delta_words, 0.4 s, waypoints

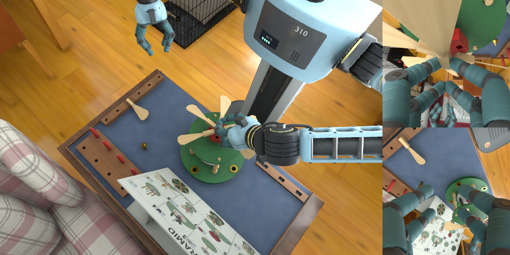R -87 584 552, 11 95 -30, 96 -2 27, 30, tips 18 -23 131, 19 23 131, -19 23 131, -19 -23 131. L 109 636 309, -39 75 54, -77 6 -64, 5, tips 19 10 130, 19 -12 130, -19 -5 130, -19 4 130. Base. Camera 884, 2 90 44, 100 -3 0

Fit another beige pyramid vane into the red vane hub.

R right 0 open 1t500500500i500500500m500501500r500500500 L right 1 down 9 close 5t500478487i500533479m500532476r500467474 B500500500
